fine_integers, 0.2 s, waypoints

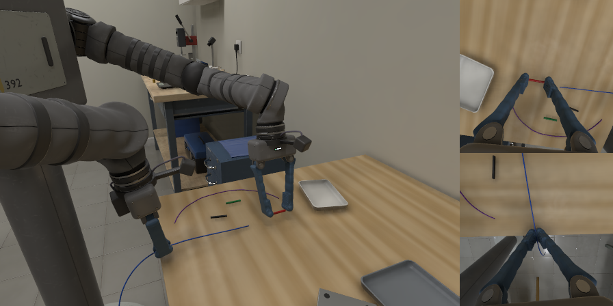R 422 -135 28, 13 11 -99, 63 -78 0, 0. L 639 20 42, 14 -20 -97, -82 -57 0, 36. Camera 639 -516 418, -18 89 -41, 98 19 -2
42164,-13462,2842,-29005,-10195,-2524,39,63855,2047,4171,26656,-14050,3295,3577

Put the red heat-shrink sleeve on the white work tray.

45141,-11396,3604,-29006,-10205,-2531,0,67336,5851,6860,28454,-10684,3507,3213
